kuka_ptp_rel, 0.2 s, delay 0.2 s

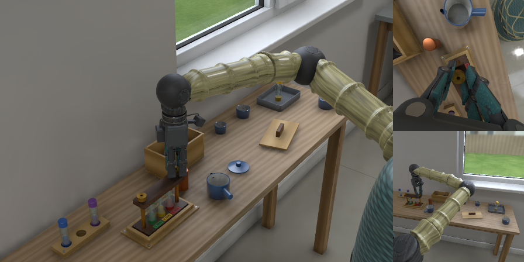R joints 101 31 94 103 101 97 -151, 704 -17 143, 0 0 -100, -68 73 -1, 23. Torso joints 412. Camera 11 980 1001, 45 -72 -52, -85 -53 -1

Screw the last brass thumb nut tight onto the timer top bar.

GRIP(17.9)
